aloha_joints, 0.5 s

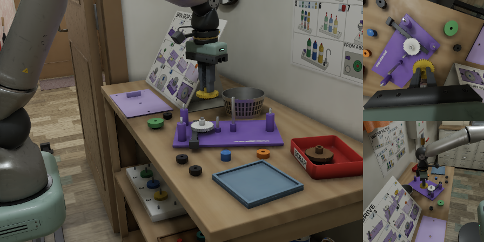R joints 30 25 41 94 -17 68 -5, 551 12 915, 0 0 -100, -34 94 0, 14. Torso joints 354. Base. Camera 128 -935 1214, 32 88 -35, 93 -36 -5
[0.515, 0.428, 0.713, 1.636, -0.295, 1.187, -0.087, 0.13, 0.354, 0.000, 0.000, 0.000]

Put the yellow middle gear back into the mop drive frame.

[0.606, 0.377, 0.648, 1.577, -0.238, 1.266, 0.117, 0.00, 0.354, 0.000, 0.000, 0.000]
